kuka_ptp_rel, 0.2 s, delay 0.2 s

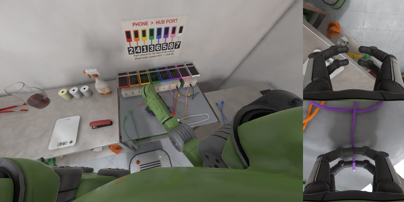R joints -18 -22 77 38 132 126 -70, 435 -97 10, -11 -10 -99, -73 -67 15, 0, tips 18 -5 129, 18 4 129, -18 9 129, -18 -8 129. L joints 75 -31 83 58 123 144 3, 175 555 104, 0 0 -100, -71 71 0, 21, tips 18 18 131, 18 -18 130, -18 -19 130, -18 19 131. Torso joints 712. Base. Camera 98 -13 744, 52 -11 -85, -20 -98 0

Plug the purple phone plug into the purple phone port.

R: PTP_REL {A1 -1.93, A2 12.65, A3 -9.31, A4 -9.20, A5 -7.73, A6 7.04, A7 -3.46}
R: GRIP(0.4)
L: PTP_REL {A1 0.11, A2 -0.96, A3 2.25, A4 -1.35, A5 0.21, A6 -0.21, A7 0.07}
L: GRIP(20.4)
SET_torso({t1 -4.3})
